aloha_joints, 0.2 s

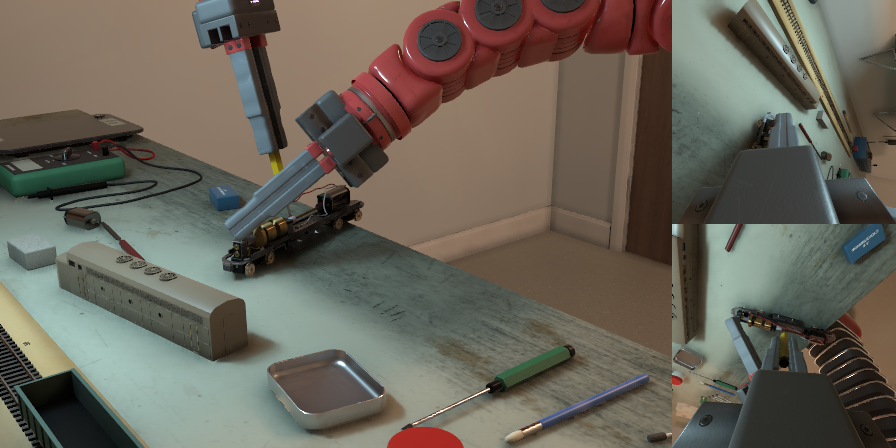R joints 62 32 -33 -8 22 -23 53, 585 -244 956, -10 23 -97, -86 -51 -4, 10. L joints -30 9 -9 15 -46 -13 110, 654 -186 899, 79 -22 -57, 43 -45 78, 0. Torso joints 830. Camera 991 447 1140, -54 -78 -32, -82 58 -3
[-0.522, 0.156, -0.151, 0.259, -0.811, -0.223, 1.928, 0.00, 1.079, 0.567, -0.570, -0.136, 0.386, -0.398, 0.921, 0.12, 0.830]

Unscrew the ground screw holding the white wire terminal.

[-0.521, 0.157, -0.151, 0.257, -0.810, -0.223, 1.929, 0.00, 1.049, 0.574, -0.551, -0.147, 0.417, -0.393, 1.015, 0.01, 0.830]
